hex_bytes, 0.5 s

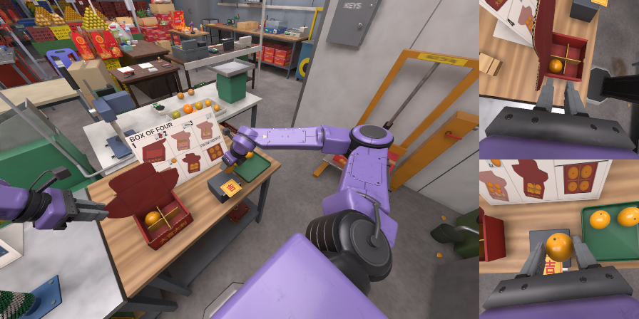R -51 523 474, -35 89 28, 66 3 75, 54. L -412 446 215, 35 88 33, 70 -1 -71, 24. Base. Head -38 46. Camera 1480, 0 72 69, 100 0 0

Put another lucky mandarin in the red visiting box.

98327486D7F2832811732800800800800800800BE6800800800800800
